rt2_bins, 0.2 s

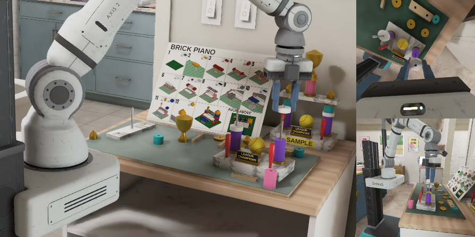R 530 -325 188, 1 0 -100, 66 -75 1, 34. Base. Camera -814 -917 568, 79 54 -28, 57 -82 5

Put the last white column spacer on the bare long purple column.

0 129 129 121 128 128 128 190 128 128 128
